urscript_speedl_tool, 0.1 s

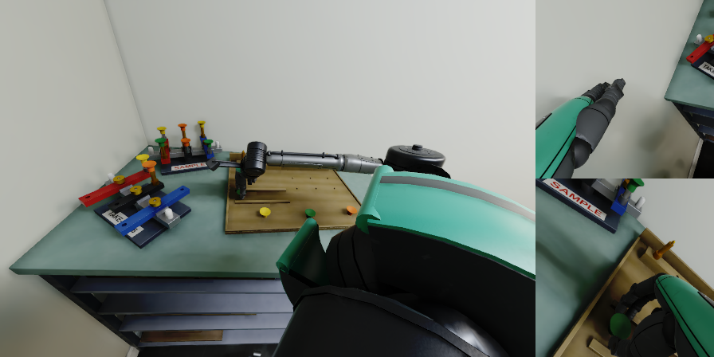R -47 406 476, -2 100 2, -23 -2 97, 28, tips 15 26 125, 24 68 126, 6 69 126, -10 40 63, -21 39 57. L -344 113 -1, -1 100 -1, 82 0 -57, 29, tips 55 -104 74, 27 -143 97, 4 -154 102, -18 -145 97, -40 -120 88. Base. Head -55 31. Camera 1303, 6 58 81, 99 -11 0

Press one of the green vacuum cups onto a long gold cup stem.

speedl(in_tool([0.000, 0.000, 0.000, 0.00, 0.00, 0.00]), a=5) # right
rq_move(220) # right
set_thumb([0.000, 0.000, 0.000]) # right
set_index([0.000, 0.000, 0.000]) # right
set_middle([0.000, 0.000, 0.000]) # right
set_ring([0.000, 0.000, 0.000]) # right
set_little([0.000, 0.000, 0.000]) # right
speedl(in_tool([0.000, 0.000, 0.000, 0.00, 0.00, 0.00]), a=5) # left
rq_move(177) # left
set_thumb([0.000, 0.000, 0.000]) # left
set_index([0.000, 0.000, 0.000]) # left
set_middle([0.000, 0.000, 0.000]) # left
set_ring([0.000, 0.000, 0.000]) # left
set_little([0.000, 0.000, 0.000]) # left
set_base([0.000, 0.000, 0.00])
set_head([0.00, 0.00])
